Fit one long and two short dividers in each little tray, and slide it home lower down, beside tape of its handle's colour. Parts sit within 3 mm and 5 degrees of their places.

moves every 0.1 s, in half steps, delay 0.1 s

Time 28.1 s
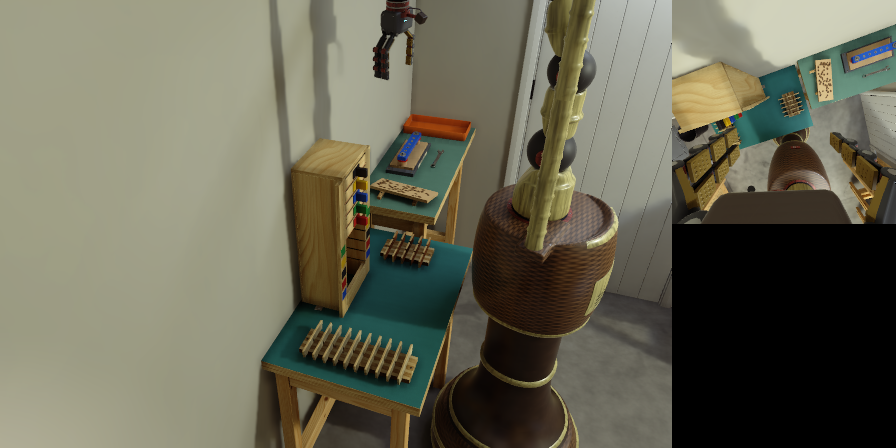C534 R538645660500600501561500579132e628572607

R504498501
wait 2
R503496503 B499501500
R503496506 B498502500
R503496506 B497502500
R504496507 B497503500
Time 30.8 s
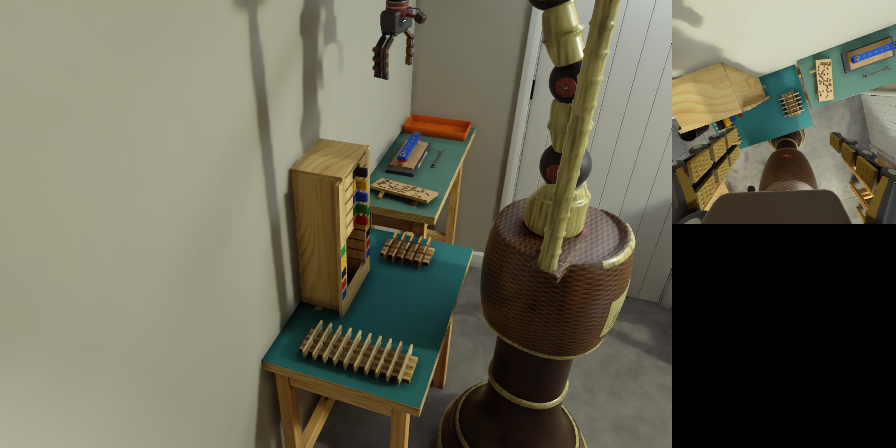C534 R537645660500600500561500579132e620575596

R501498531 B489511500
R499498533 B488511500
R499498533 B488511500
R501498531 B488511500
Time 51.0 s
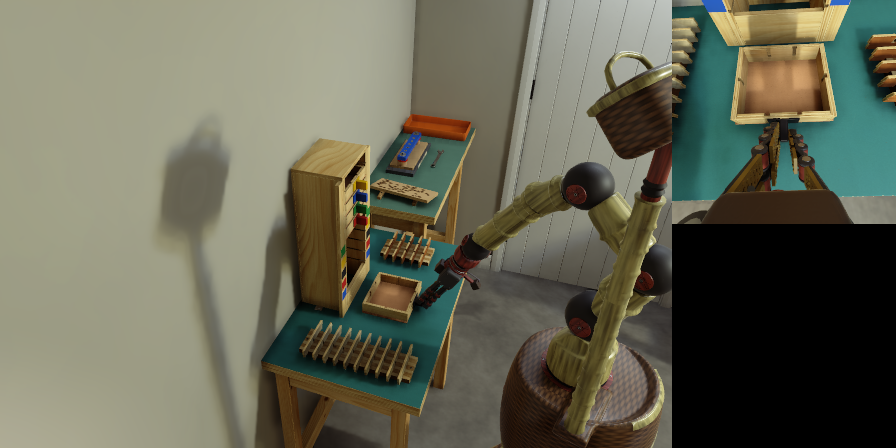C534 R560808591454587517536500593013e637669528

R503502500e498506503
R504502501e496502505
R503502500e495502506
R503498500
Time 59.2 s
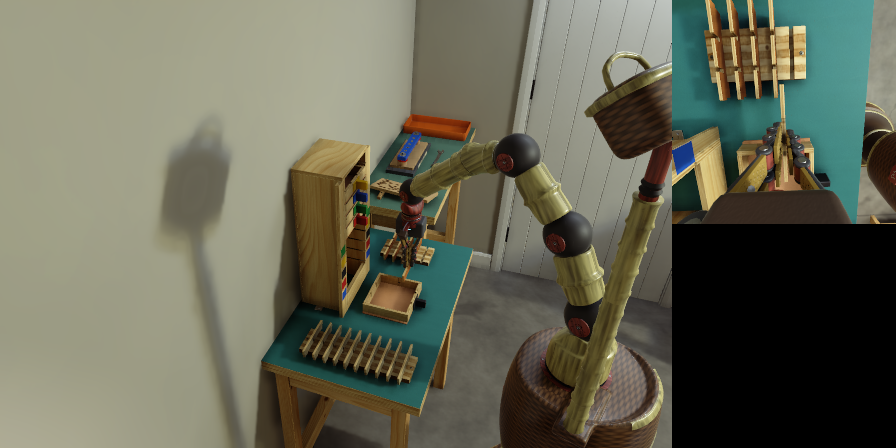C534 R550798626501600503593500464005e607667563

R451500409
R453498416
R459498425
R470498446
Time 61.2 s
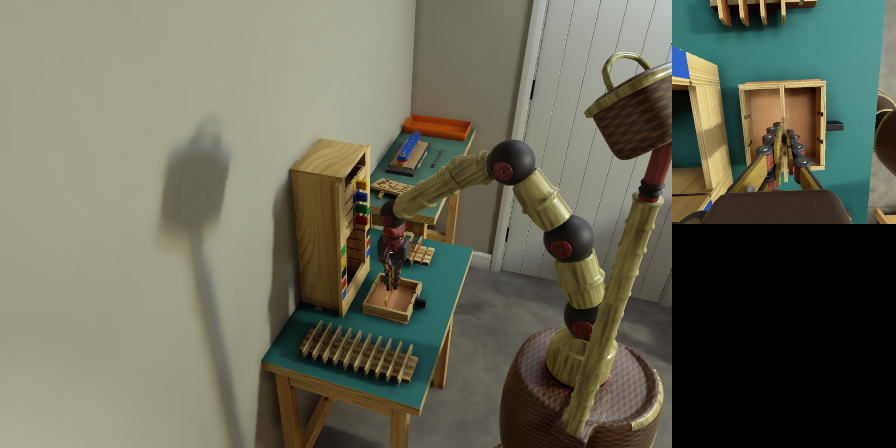C534 R535799601502600504593500464005e600665550

R504508501
R503508500
R503508500
R503508500
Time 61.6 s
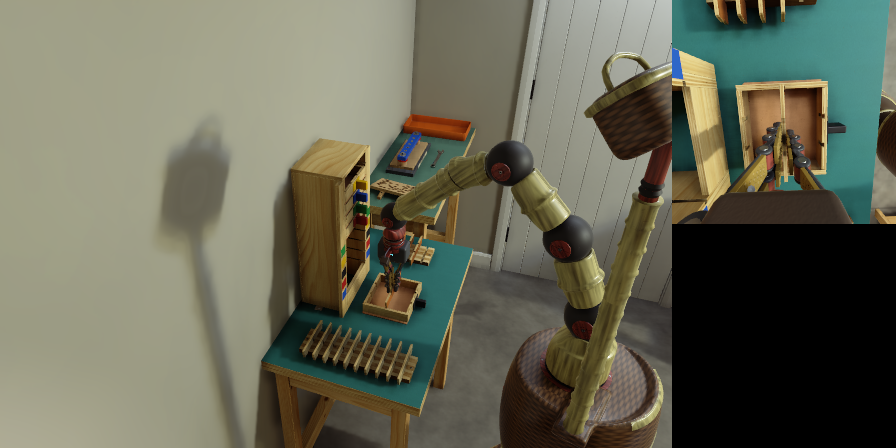C534 R535802601502600504593500464005e599666551

R503508500
R503508500
R501506498
R500506497
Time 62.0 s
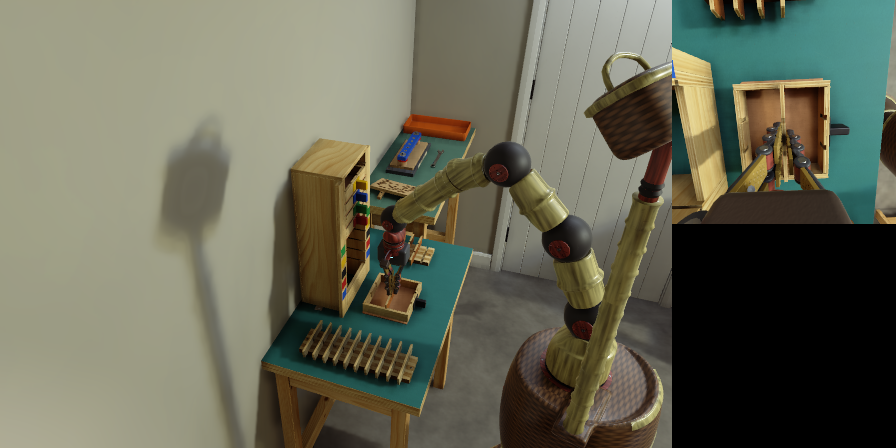C534 R535804601502600504593500464005e598667552

R501506498
R503508500499500502500
R503506502495500504500
R503506502492500504500
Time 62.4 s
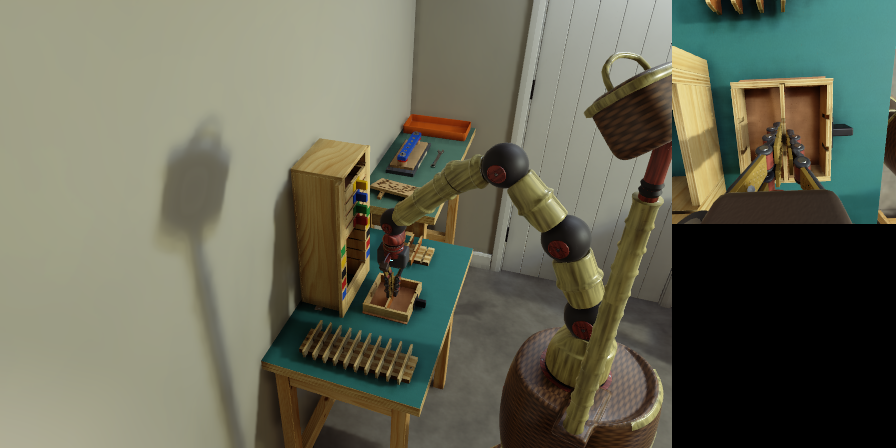C534 R535807601501600504593500464005e597668552

R502506501
R503508500
R503506500
hold
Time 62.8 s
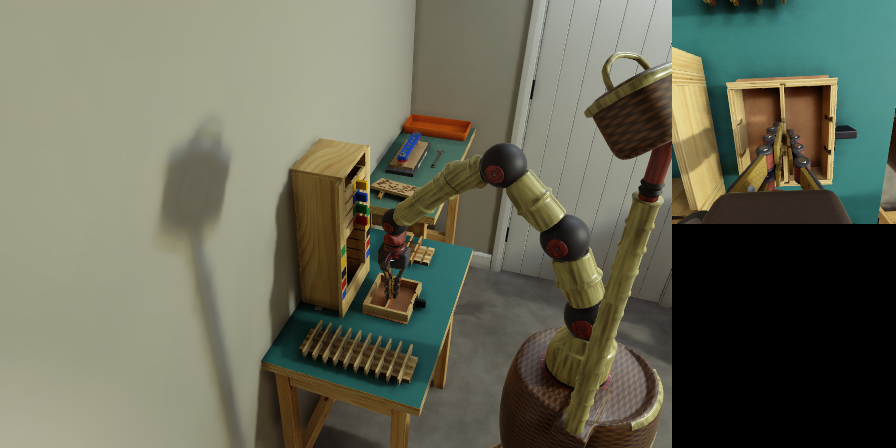C534 R535809601500600500593500464005e597669554

R503504500
hold
hold
R502498501
hold
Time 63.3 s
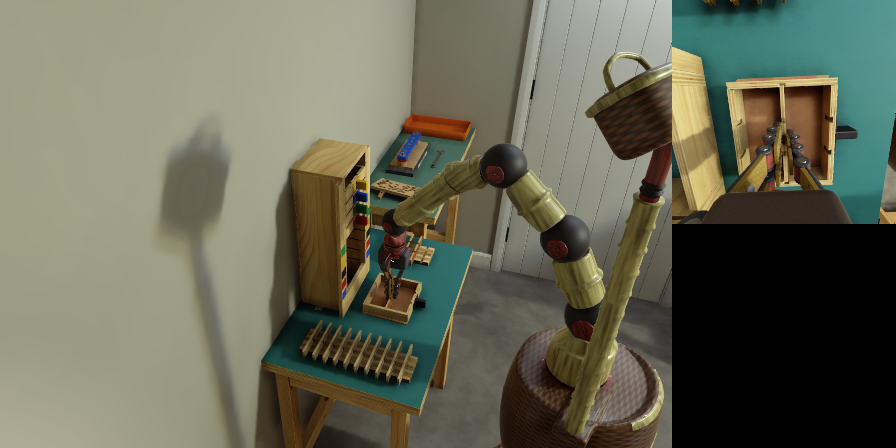C534 R535809601500600500593500464005e596669554

hold
hold
R503496500
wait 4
R503496500500500500513
hold
hold
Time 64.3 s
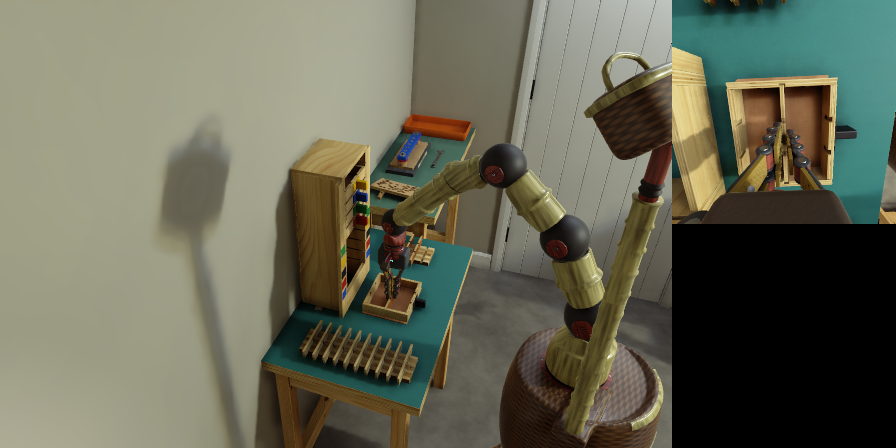C534 R535809601500600500593500464005e597669554

R502498501
hold
hold
R503492500
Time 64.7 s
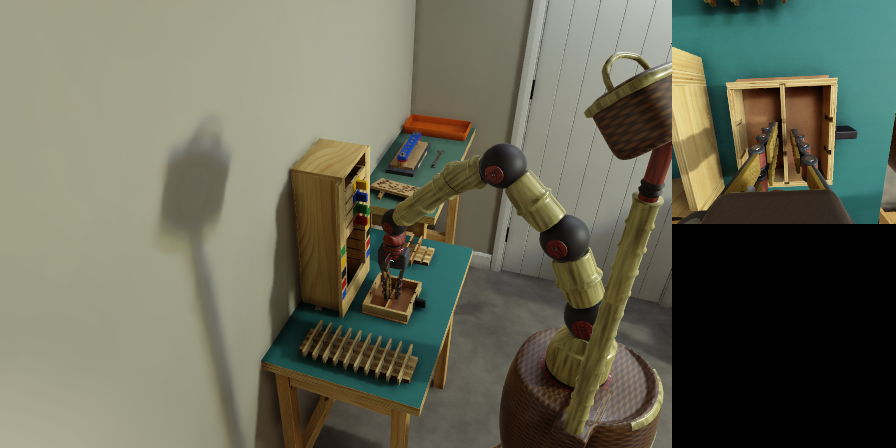C534 R535809601500600500593500464019e596669554

R504484498
R504472495500498500500
R503460490
R503460472
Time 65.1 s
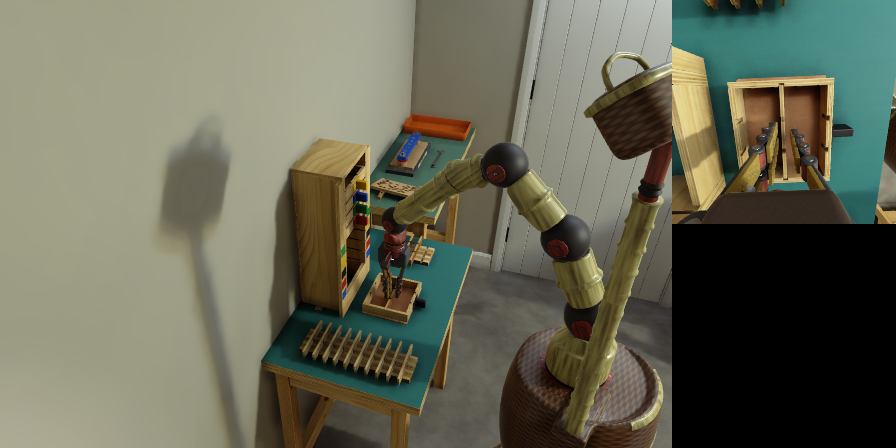C534 R535806601500600500593500464019e598667553

R504476444
R505492419
R505498406
R507498400
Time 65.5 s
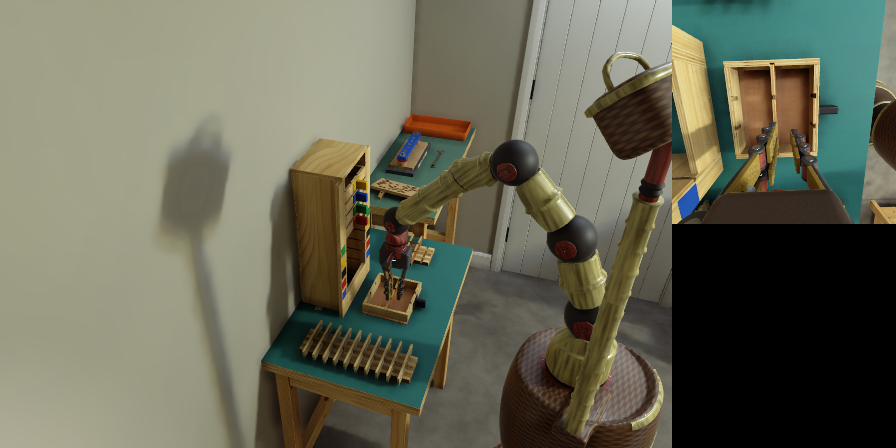C534 R536801589500600500593500464019e601663546

R508496399
R507496400
R505496399
R506498398
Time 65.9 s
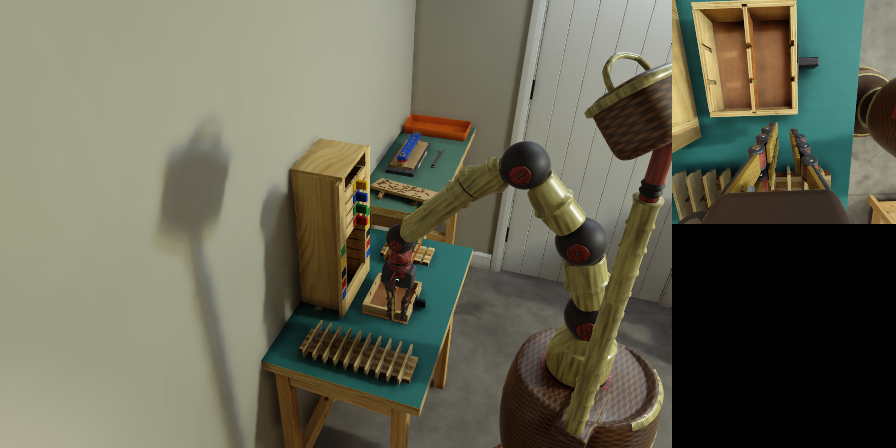C534 R536801567500600501593500464019e603658535

R505496399
R507496400
R507496400
R507498403
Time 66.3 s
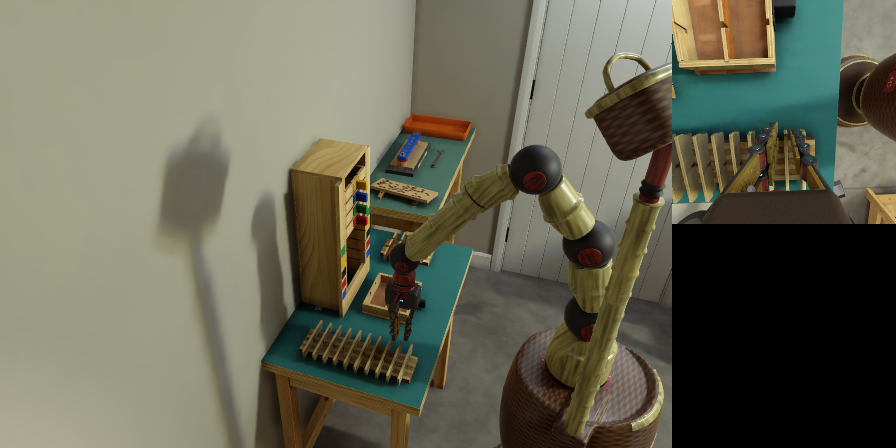C534 R537801545500600501593500464019e606656525

R504496411
R505498429
R504498454
R502496477
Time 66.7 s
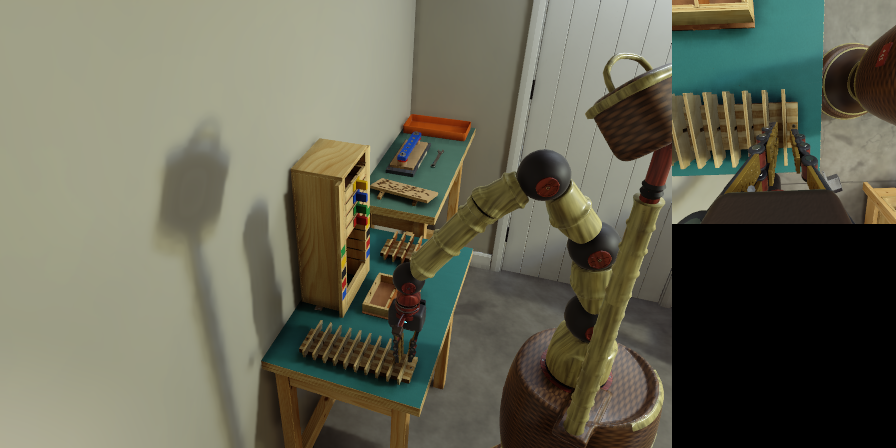C534 R538801527500600501593500464019e607654517

R502496491
R501496498500500500500
hold
hold
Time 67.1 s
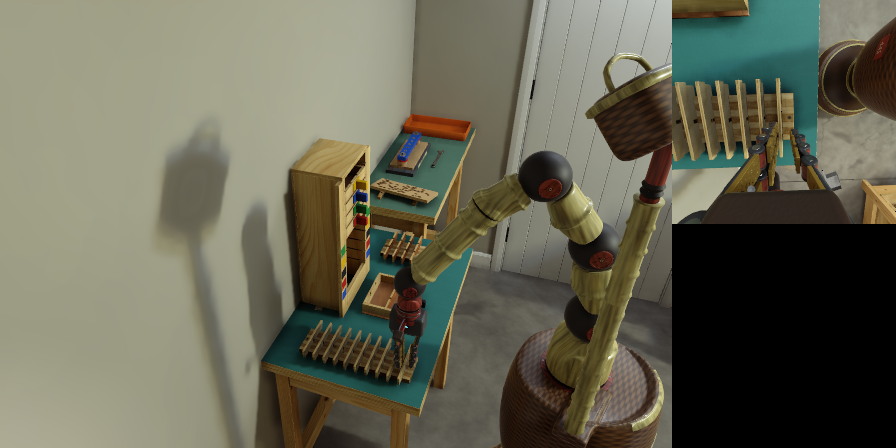C534 R538801522500600500593500464019e607654516

R495502496
R489508494
R492518494
R495526496500500500481
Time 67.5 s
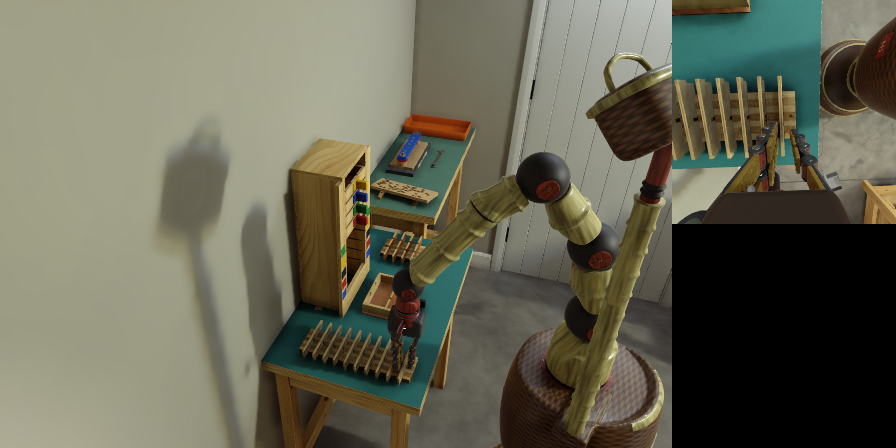C534 R536802521500600500593500464019e605655515

R501524498
R503516500
R503508500
hold
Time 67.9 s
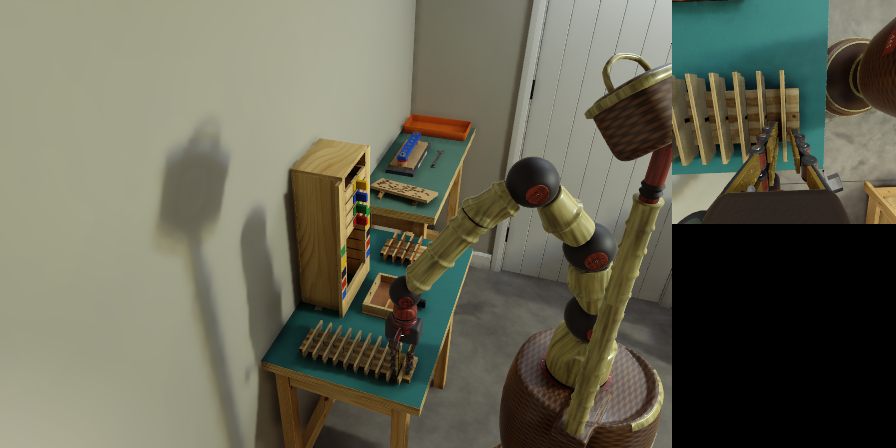C534 R536808521500600500593500464017e601658515

hold
hold
R502484501
R502470501
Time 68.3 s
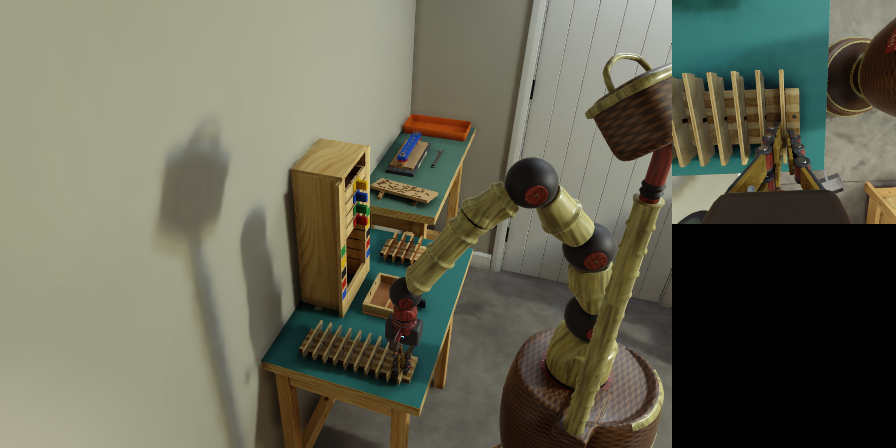C534 R536808521500600500593500464005e601658515

R503454502
R504446508500496500500
R504460525500484500500
R503480542500474500500
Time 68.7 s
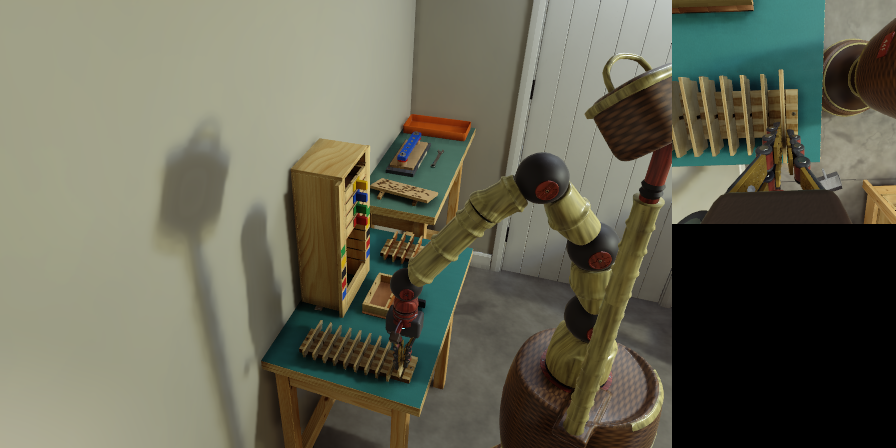C534 R536800522500600500594500466005e607654515

R504494552498468499500
R504498555500466500500
R506500556502464501500
R506498556502464501500
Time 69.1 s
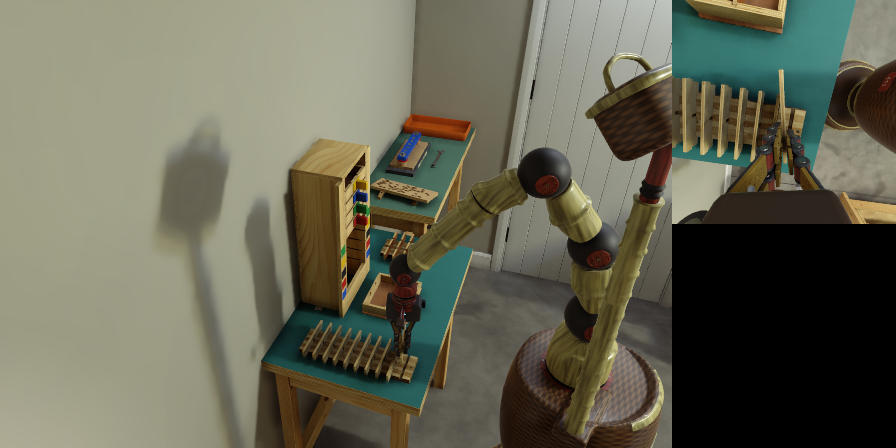C534 R536798532500600499599500488005e608654520

R506496556500464500500
R506498556500464500500
R506500556502464501500
R506498556502464501500
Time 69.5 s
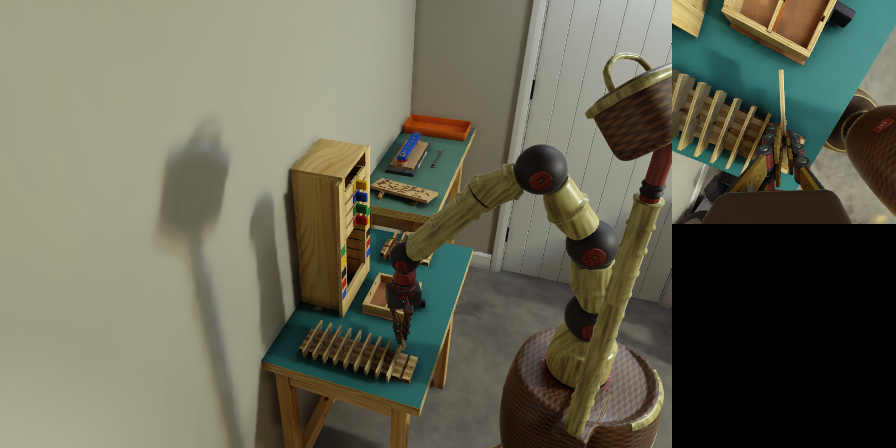C534 R537798545500600499599500515005e607655525

R506498556503466500500
R504498555501466498500
R504498555500464500500
R506498556500464500500
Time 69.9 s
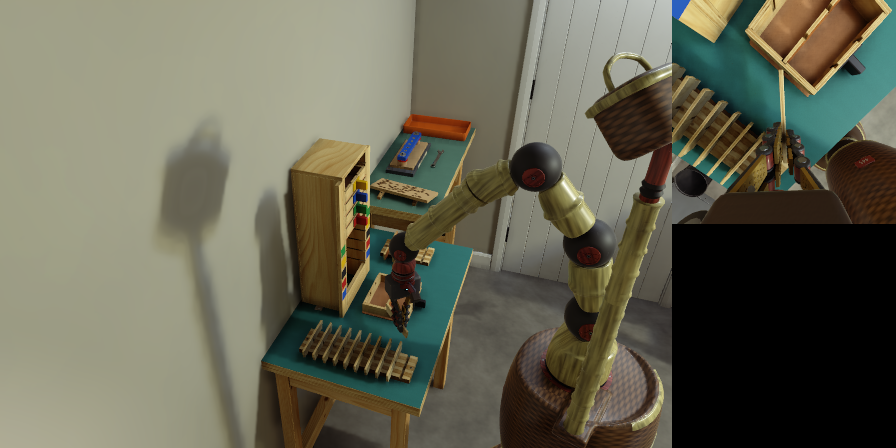C534 R537799557500600500591500541005e606656530

R506498556502464501500
R506498556502464501500
R506498556502466501500
R506498556500466500500
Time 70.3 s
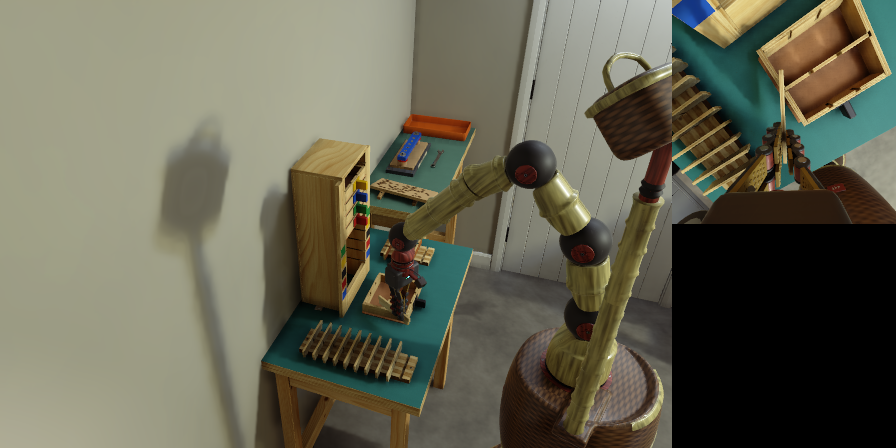C534 R538799570500600500576500565005e606658535

R504498555500464500500
R504498555502464501500
R506498556502464501500
R505498554502466501500
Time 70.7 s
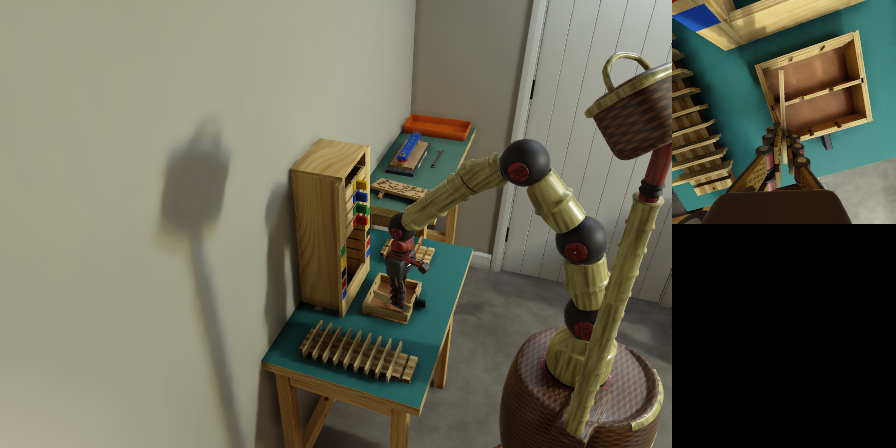C534 R539799582500600499556501583005e604660541

R505498544500472500500
R503498532500480500500
R503496517
hold
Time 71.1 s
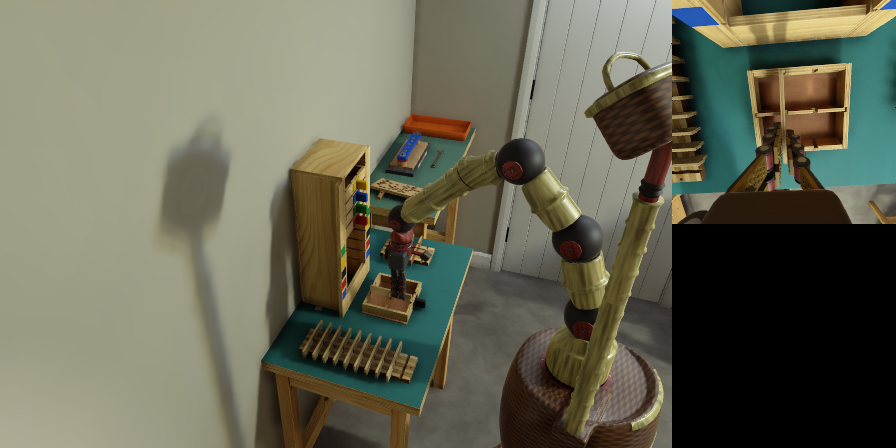C534 R539800592500600499537501593005e604662546

hold
hold
hold
R503500500500498500500
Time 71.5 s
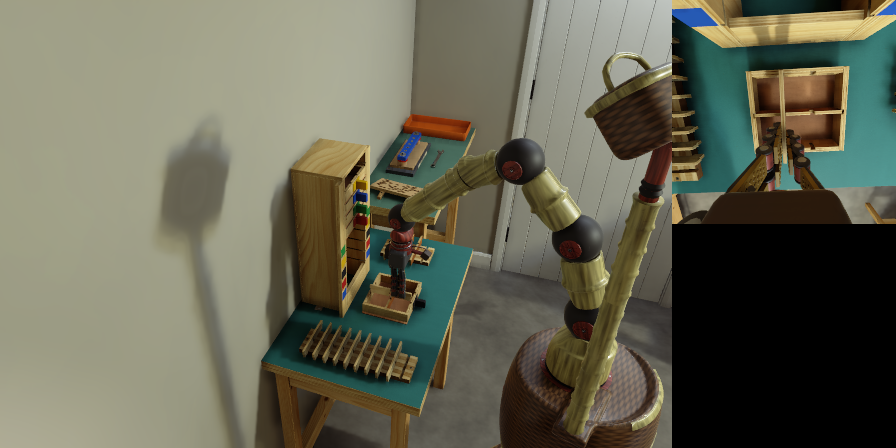C534 R539799592500600500537500593005e604662547

R503504500
R503506500
R502508501
R502508501
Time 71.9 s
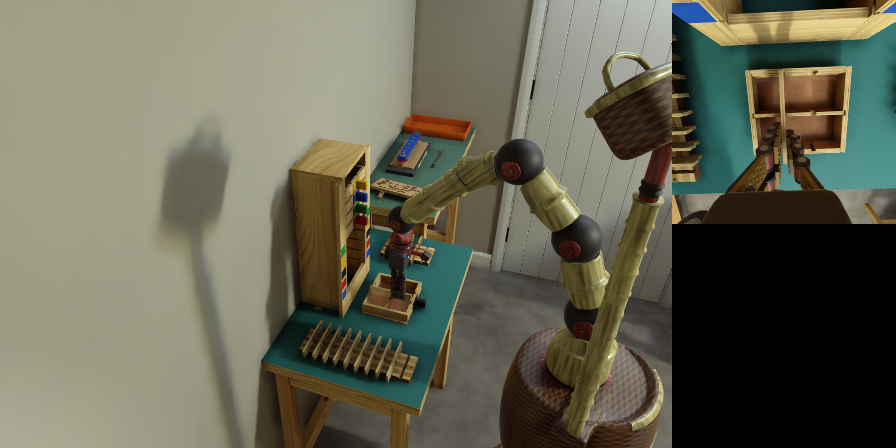C534 R539801592500600500536500593005e603662547

R503508500
R503508500
R503508500
R503508500
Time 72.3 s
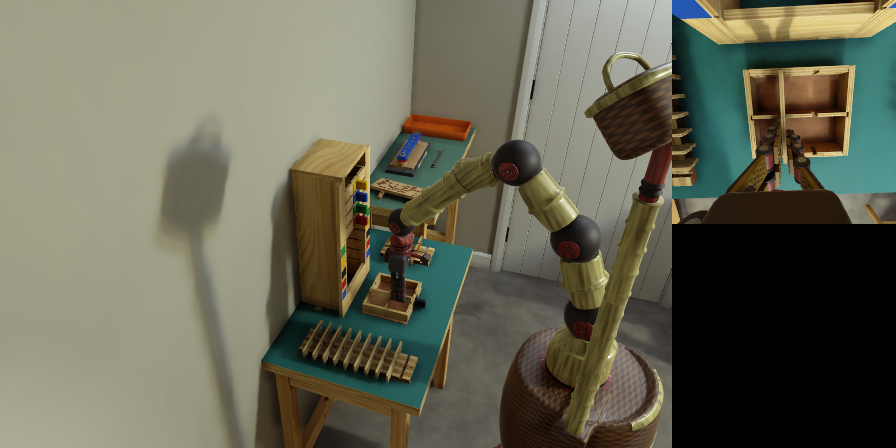C534 R539803592500600500536500593005e602663548

R503510500
R503512500
R503512500
R503512500
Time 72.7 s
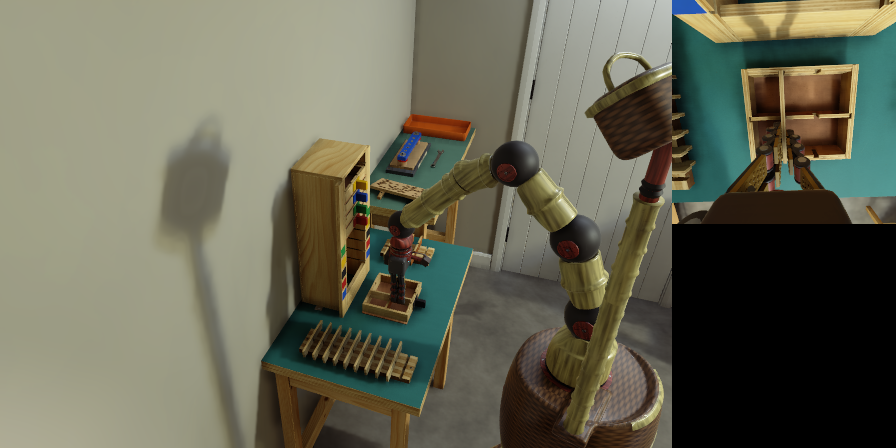C534 R539806592500600500536500593005e601664548

R503512500
R504512498
R504512498
R503512500
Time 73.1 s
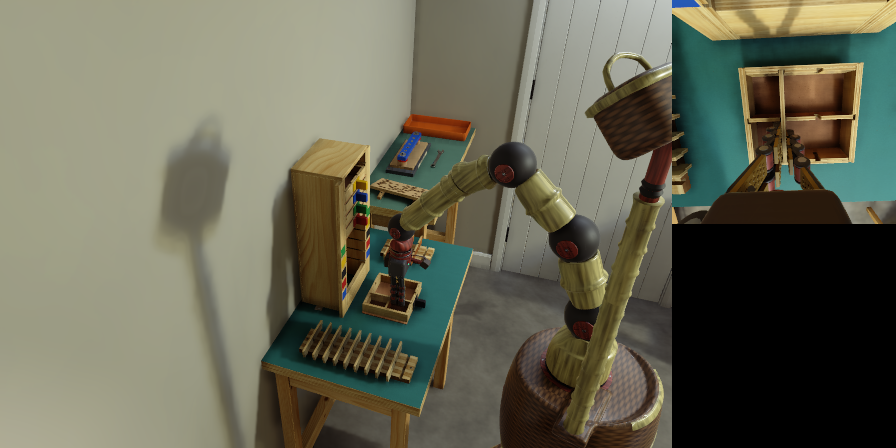C534 R539808592500600500536500593005e600665549

R503512500
R503510500
R503508500
R503508500
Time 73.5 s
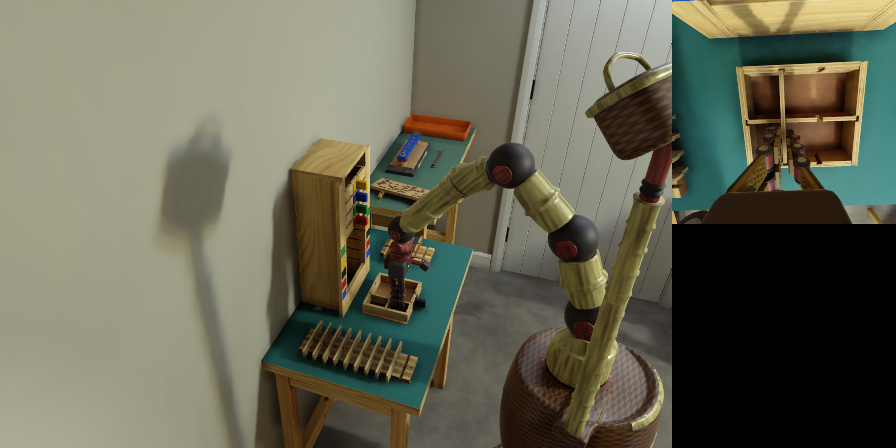C534 R539809592500600500536500593005e599666550

hold
hold
R502498501500500500500
hold
hold
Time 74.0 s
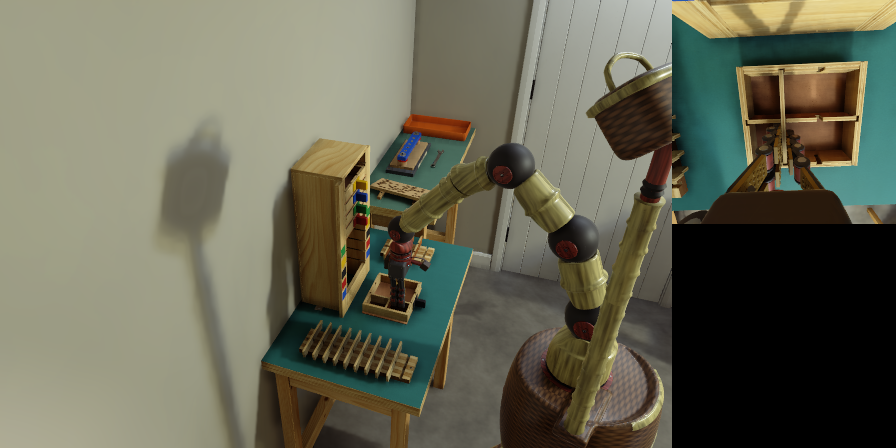C534 R539809592500600500536500593005e599666550

hold
R503496500
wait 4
R503496500500500500513
hold
hold
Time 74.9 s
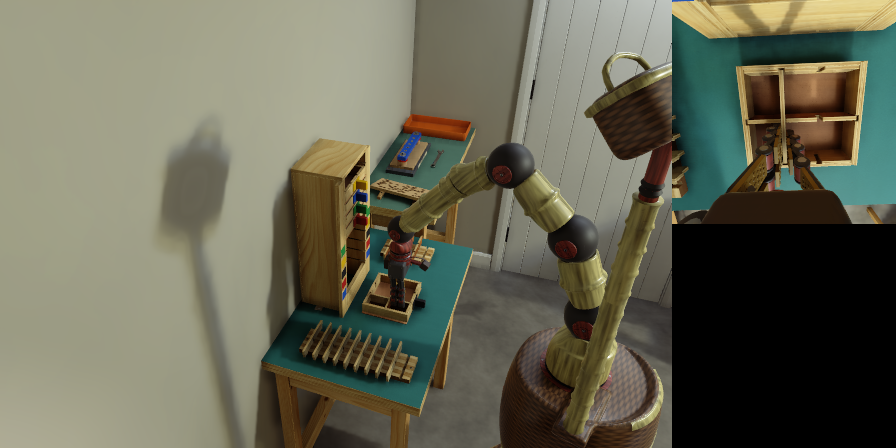C534 R539809592500600500536500593005e599666550

hold
hold
hold
R503494500
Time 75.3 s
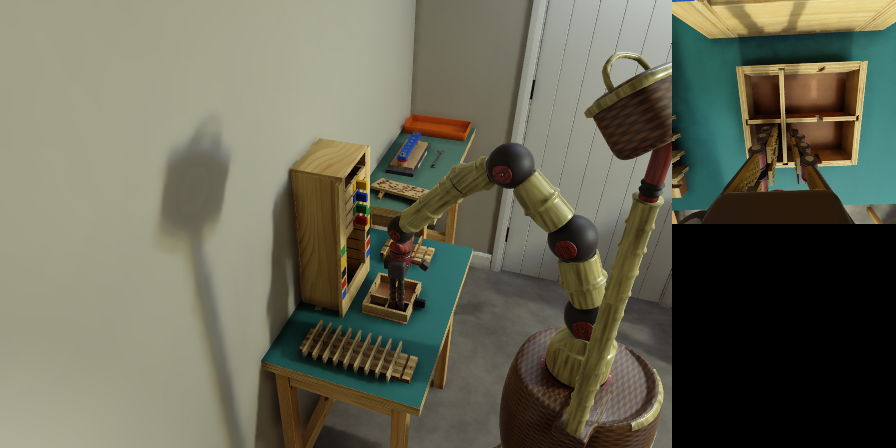C534 R539809592500600500536500593019e599666549

R503488500
R504474498500502500500
R504454495500504500500
R500452483500510500500
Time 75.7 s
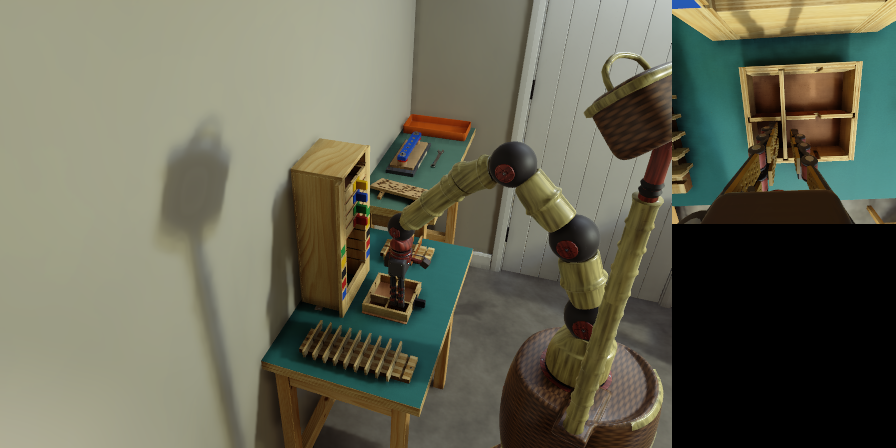C534 R539806592500600500537500593019e600665549

R495470466500522500500
R494488454500530500500
R494496448500534500500
R495498446500536500500
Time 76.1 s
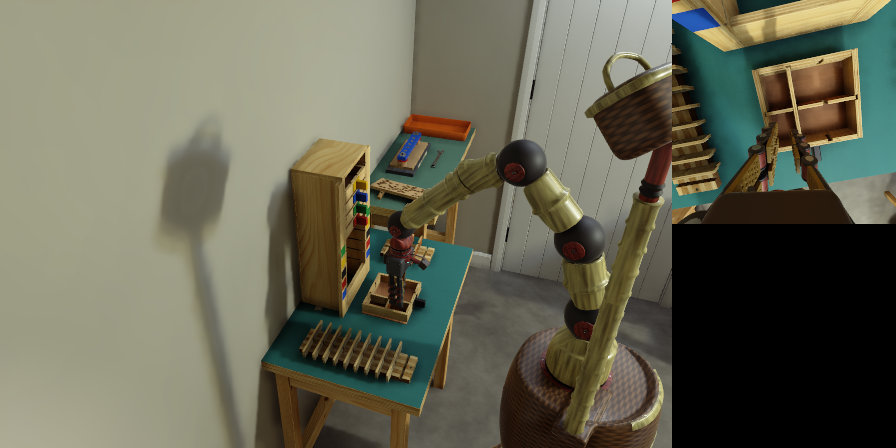C534 R538800584500600501553500585019e603661543

R494496448500536500500
R494496448498534499500
R495498446497534500500
R492496447499536502500
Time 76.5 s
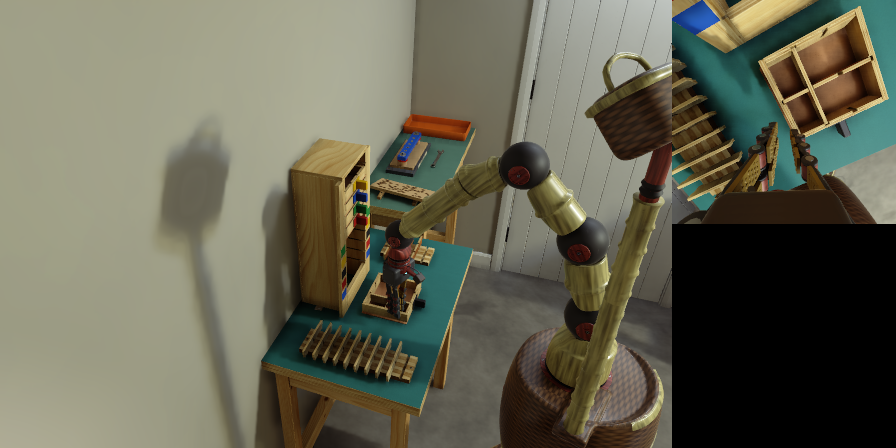C534 R536801572501600500574499568019e603660538

R492496447500536500500
R495496446500536500500
R495498446500534500500
R494496448499534502500
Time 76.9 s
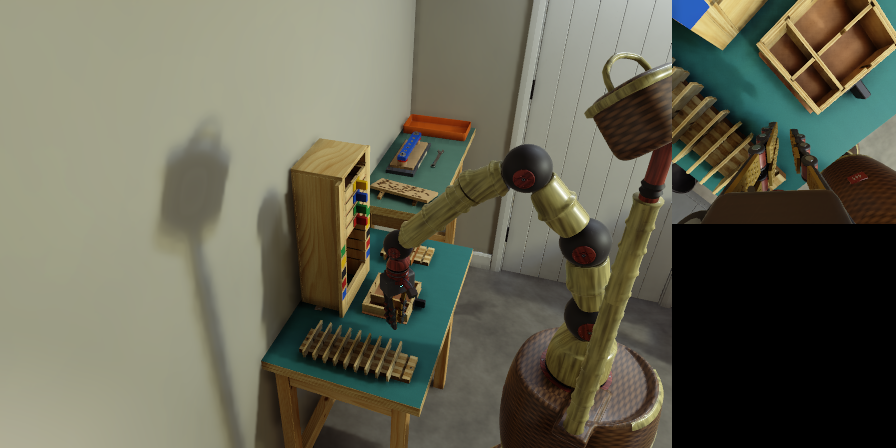C534 R534801562500600501588499548019e603659532

R494496448499536502500
R495496446500536500500
R495498446498534499500
R494498448497534500500
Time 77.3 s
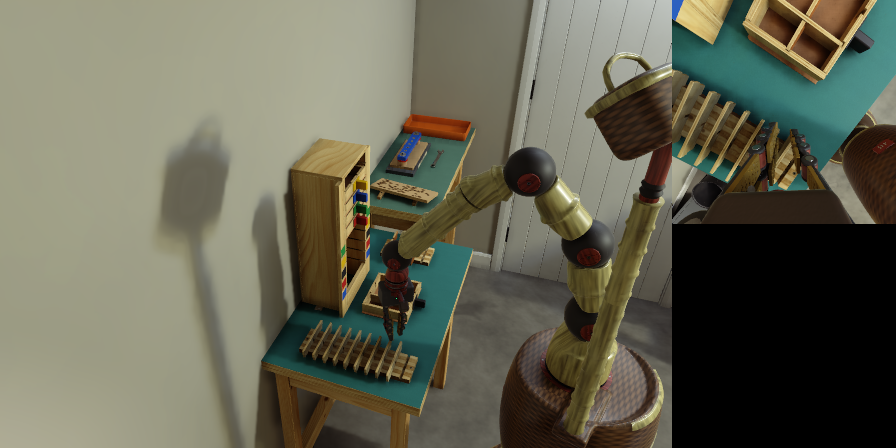C534 R532801550500600501597500523019e603658527

R494496448499536502500
R495496446500536500500
R495496446500536500500
R492496447499534502500
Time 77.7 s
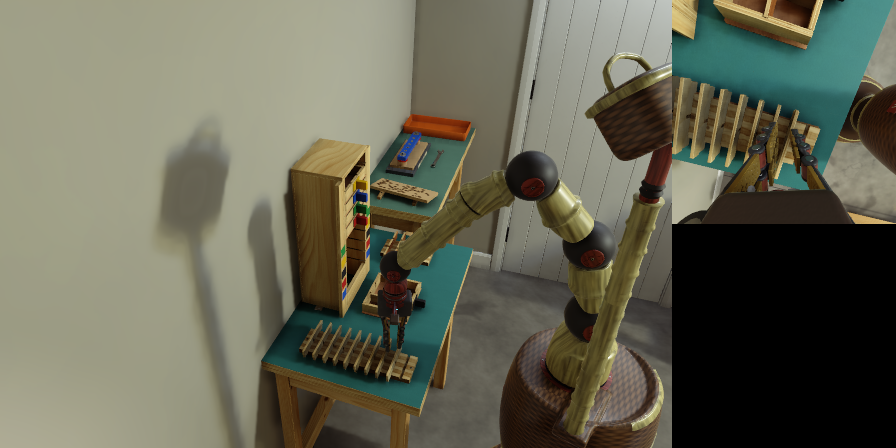C534 R530801537501600501600499493019e602658522

R494496448499534502500
R494496454500532500500
R496496465500526500500
R497498478497516500500
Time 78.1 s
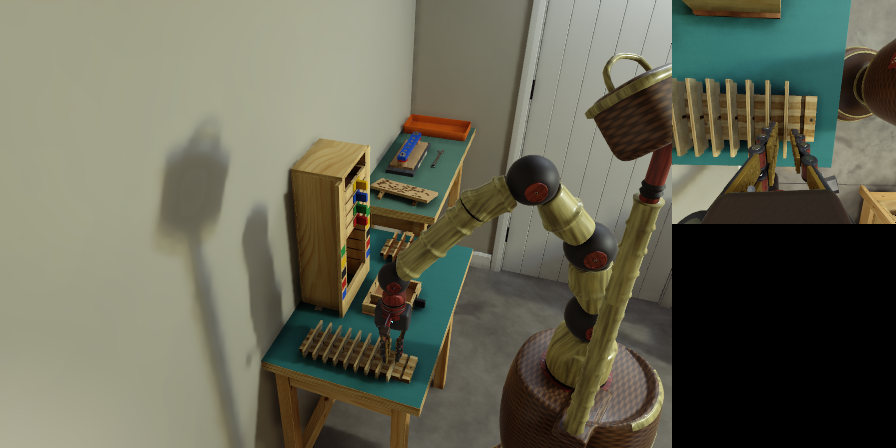C534 R528800526500600501595500468019e602658517

R502498491
hold
hold
hold
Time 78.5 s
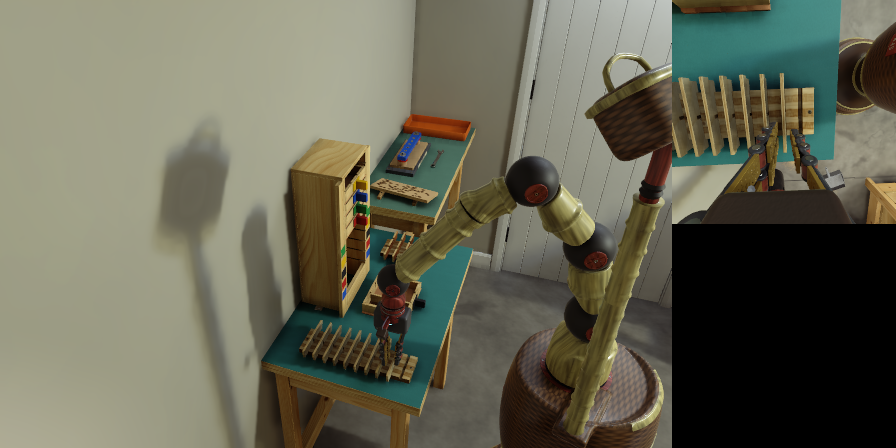C534 R528801524500600500593500464019e601658517

R503504500
R503514500
R503522500
R502524501502500501481
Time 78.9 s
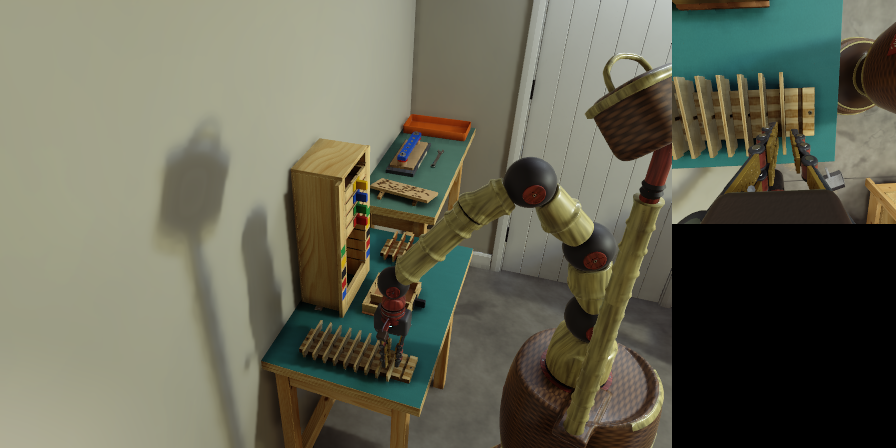C534 R528802524500600500593499464019e600658517

R503522500
R503516500
R503508500
hold
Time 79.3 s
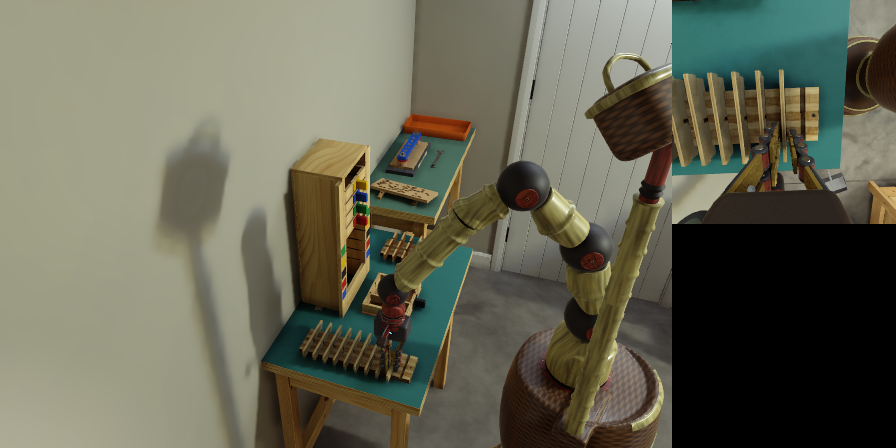C534 R528808524500600500593500464009e597661517

hold
R502484501
R502468501
R503452502500498500500
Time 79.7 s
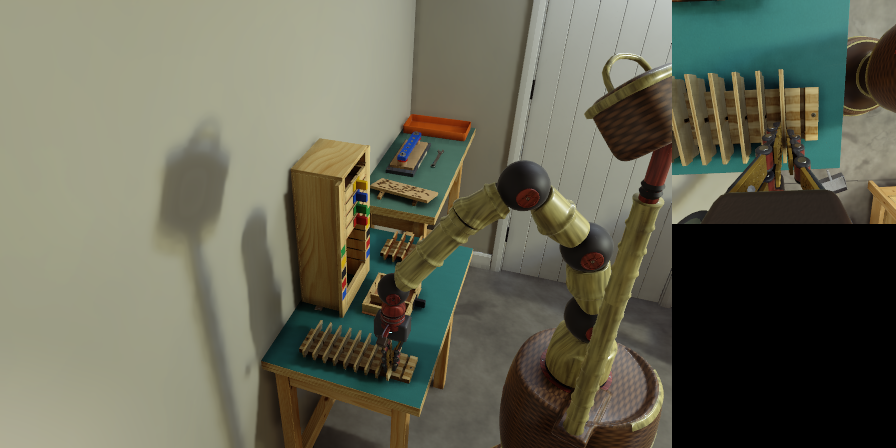C534 R528807524500600500593500464005e598660517

R504448508500496500500
R507462528498486499500
R510480547498474499500
R513494560500468500500
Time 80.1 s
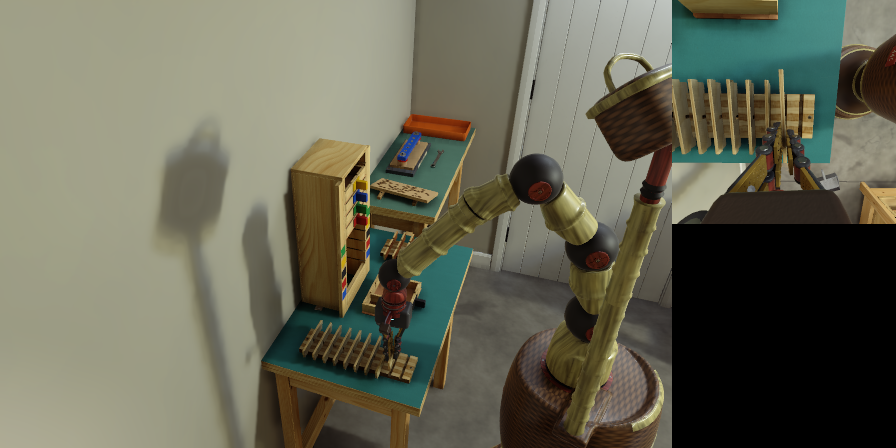C534 R529798528500600500596500471005e603657517

R514498562502464501500
R515498563502464501500
R515496563500464500500
R515498563500464500500
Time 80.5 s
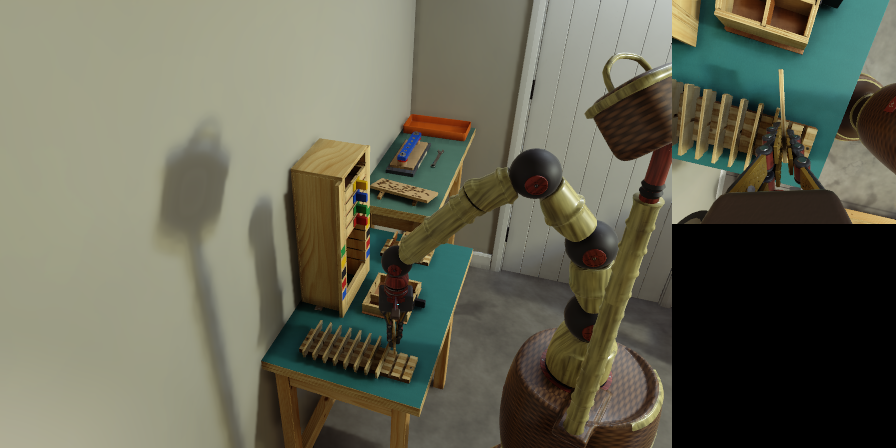C534 R532798542500600500600500498005e605657523

R515498563502464501500
R515498563502464501500
R515498563502464501500
R514498565501464498500
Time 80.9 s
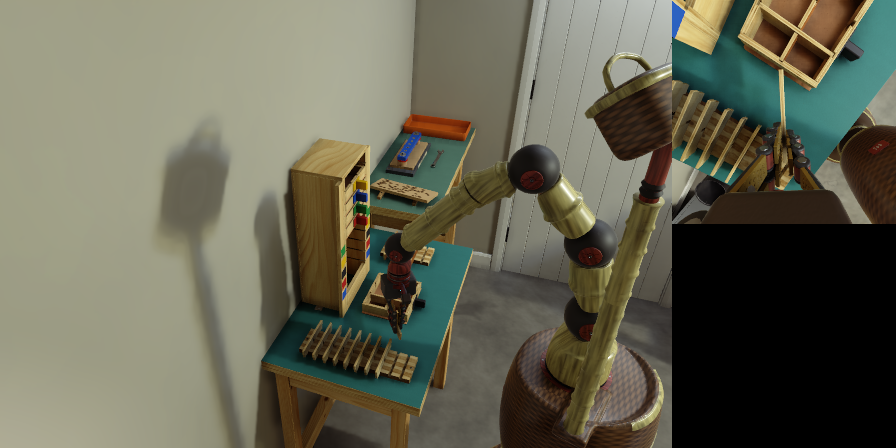C534 R535798556500600499597501525005e606657529

R514498565501464498500
R515498563502464501500
R516498562502464501500
R515498563502464501500
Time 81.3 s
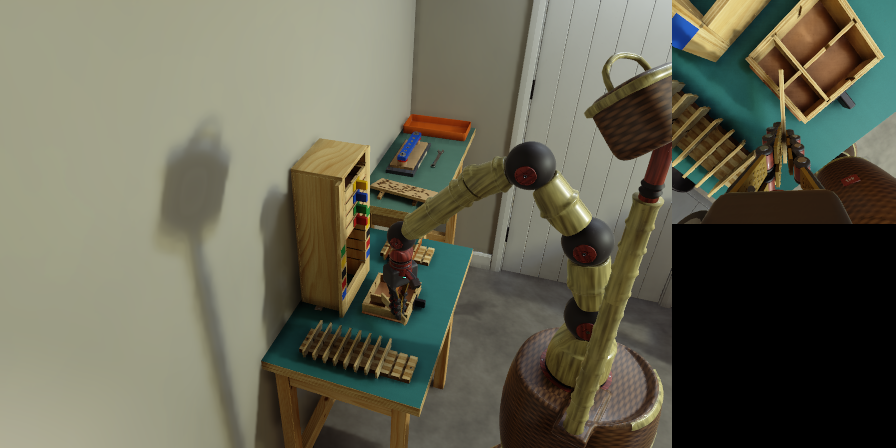C534 R537799570500600499586501551005e606658535

R512498564500464500500
R515498563500466500500
R515498563502466501500
R515498563502464501500
